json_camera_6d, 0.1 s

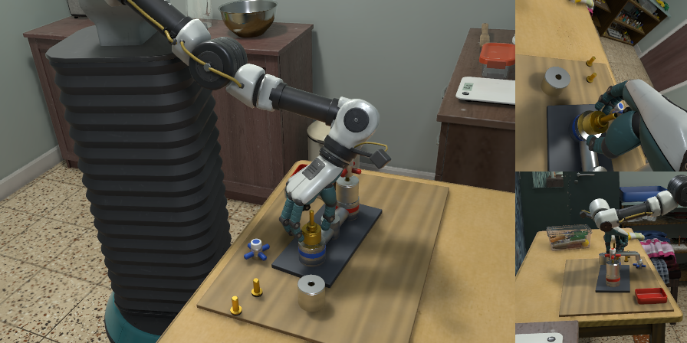R 102 109 984, 7 86 50, -92 25 -31, 42, tips 15 18 124, 24 75 125, 6 75 125, -10 40 66, -22 39 59. Base. Camera 682, -7 -86 -50
{"arm": {"position": [0.102, 0.109, 0.984], "rotation": [0.392, 0.437, -0.810, -0.918, 0.248, -0.310], "gripper": 0.042, "thumb": [0.015, 0.018, 0.124], "index": [0.024, 0.075, 0.125], "middle": [0.006, 0.075, 0.125], "ring": [-0.010, 0.040, 0.066], "little": [-0.022, 0.039, 0.059]}, "base": [0.000, 0.000, 0.000]}

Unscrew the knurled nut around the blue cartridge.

{"arm": {"position": [0.103, 0.109, 0.984], "rotation": [0.394, 0.437, -0.809, -0.917, 0.249, -0.312], "gripper": 0.032, "thumb": [0.015, 0.022, 0.124], "index": [0.024, 0.070, 0.125], "middle": [0.006, 0.069, 0.125], "ring": [-0.010, 0.040, 0.065], "little": [-0.021, 0.040, 0.059]}, "base": [0.000, 0.000, 0.000]}
